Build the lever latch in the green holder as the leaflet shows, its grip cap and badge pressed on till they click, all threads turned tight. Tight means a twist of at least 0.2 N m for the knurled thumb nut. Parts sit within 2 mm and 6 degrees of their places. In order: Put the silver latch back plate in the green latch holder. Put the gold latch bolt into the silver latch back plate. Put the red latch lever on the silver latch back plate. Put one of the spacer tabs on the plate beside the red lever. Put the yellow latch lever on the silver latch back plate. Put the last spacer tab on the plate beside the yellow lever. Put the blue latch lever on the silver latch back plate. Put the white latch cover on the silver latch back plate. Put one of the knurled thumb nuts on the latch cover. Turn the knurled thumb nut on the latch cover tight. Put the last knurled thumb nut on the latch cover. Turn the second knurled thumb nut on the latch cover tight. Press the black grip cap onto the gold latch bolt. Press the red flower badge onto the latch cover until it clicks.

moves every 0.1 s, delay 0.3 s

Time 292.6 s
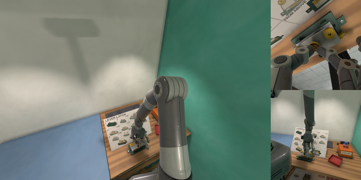C534 R505704350495599486597501475004t500485676i530595676m500512679r470595676e533548321

R500508501
R500506500
R500503499
hold
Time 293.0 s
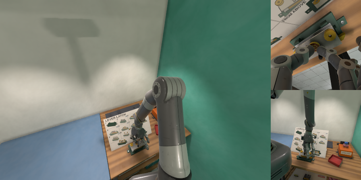C534 R505706350496599485597500476004t500485676i530595676m500512679r470595676e532550323

hold
R500501500
R500500500
R500500499
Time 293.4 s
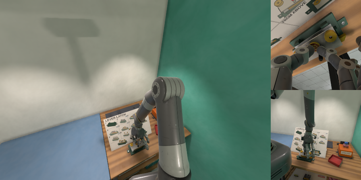C534 R505707351496599485597500476004t500485676i530595676m500512679r470595676e532550324

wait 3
R500500500
hold
R500501500
R500502500
R500503500
hold
hold
R500501500
R500500500
R499500500
hold
hold
R500500499
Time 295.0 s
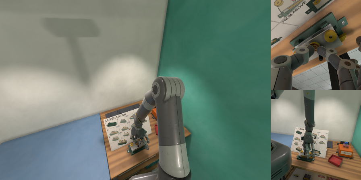C534 R504707350496599485597500476004t500485676i530595676m500512679r470595676e532550324

hold
R501500499
hold
R501500500
hold
R500500501
hold
R499500500
R499501499
R500502499
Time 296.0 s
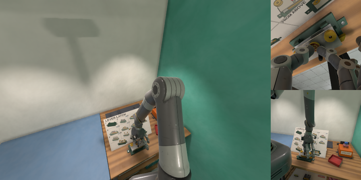C534 R505707350496599485597500476004t500485676i530595676m500512679r470595676e532550324

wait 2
R500499499
R500496499
R500493500
R500492500
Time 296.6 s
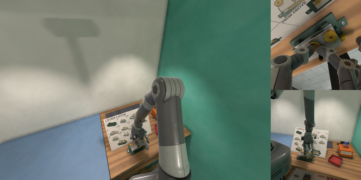C534 R504707350496599485597500476004t500485676i530595676m500512679r470595676e531550324

R500495500
hold
hold
R500504501499500500500
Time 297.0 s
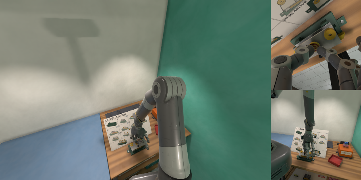C534 R504704350496599485597500476004t500485676i530595676m500512679r470595676e532549322

R500507501e504506509
R500508500e503505507
R501506500
hold
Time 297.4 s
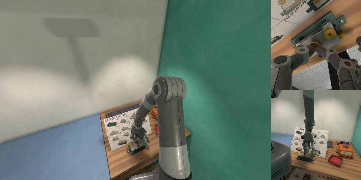C534 R504705350496599484597500476004t500485676i530595676m500512679r470595676e532549322

hold
R500504500
R500506500
R500508500
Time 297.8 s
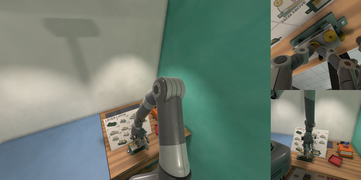C534 R505707351496599484597500476004t500485676i530595676m500512679r470595676e532551324

R500509500500499500500
R500511499
R500512499
R500512499
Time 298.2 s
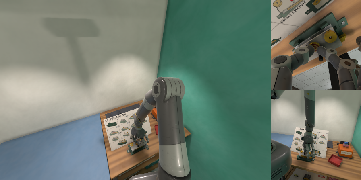C534 R504707351496599484597500476004t500485676i530595676m500512679r470595676e532551325

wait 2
R500507499
R500502499m500481492
R500501499t500508496i500508496m500487494r500508496
Rt500499499i500520489m500500498r500517491
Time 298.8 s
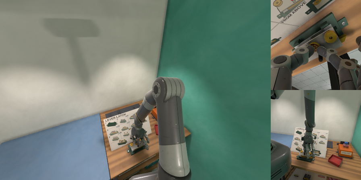C534 R504708351496599484597501477005t500484676i530595676m500512678r470595676e532551325

Rt500493500i500520488m500508500r500525485
Rt500492500i500516489m500510500r500517489
Rt500491501i500514489r500515489
Rt500492501m500504500
